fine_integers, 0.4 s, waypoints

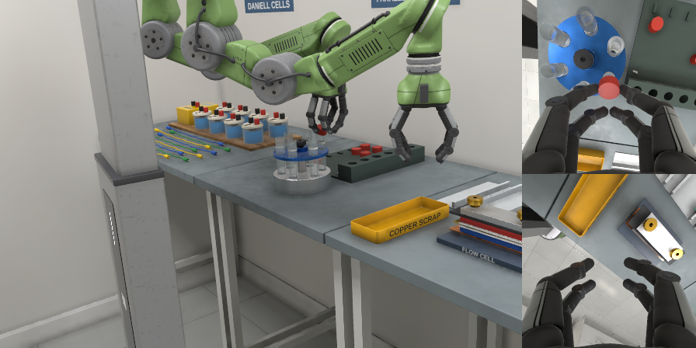R 338 -527 205, 0 0 -100, 79 -61 0, 42, tips 19 -28 146, 18 29 146, -18 29 147, -18 -29 147. L 406 -45 160, -4 11 -99, 94 33 0, 25, tips 18 20 147, 18 -21 147, -18 -8 143, -18 9 143. Base. Camera -345 -1391 508, 36 89 -29, 91 -40 -8
33806,-52717,20547,-28146,-13895,41,4192,1890,-2843,14617,1842,2950,14641,-1842,2939,14679,-1842,-2931,14656,40629,-4544,15997,-17591,-24801,-1048,2531,1833,2031,14662,1842,-2100,14677,-1842,-804,14266,-1842,881,14289,0,0,0

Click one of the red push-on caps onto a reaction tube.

33842,-52764,20517,-28058,-14055,5,4218,1891,-2774,14612,1842,2952,14660,-1842,2973,14701,-1842,-2994,14652,40406,-4005,15907,-18040,-25444,-219,1009,1833,990,14272,1842,-497,14173,-1842,-604,14216,-1842,674,14230,-6,12,-4
